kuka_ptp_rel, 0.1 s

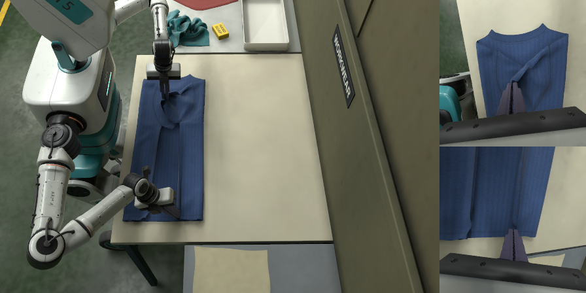R joints 94 89 -118 140 -129 62 -29, 356 -330 30, 38 0 -93, 93 0 38, 2. L joints 82 53 -90 136 86 -89 -2, 287 179 67, -8 0 -100, 99 8 -8, 4. Torso joints 340. Base. Camera 509 -831 1310, 0 52 -85, 100 0 0

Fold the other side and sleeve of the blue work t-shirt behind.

R: GRIP(2.1)
L: PTP_REL {A1 -0.67, A2 0.01, A3 -0.43, A4 0.18, A5 -0.54, A6 0.31, A7 0.18}
L: GRIP(5.9)
